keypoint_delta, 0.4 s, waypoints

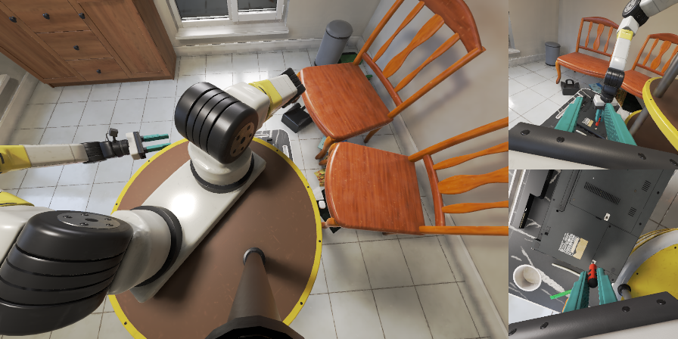R -108 991 441, 0 100 -1, 68 0 -73, 16. L -393 669 397, 85 34 40, 43 0 -90, 40. Camera 1375, 0 93 36, 100 0 0

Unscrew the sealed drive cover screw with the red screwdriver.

R500500502528500493472500506 L500500500
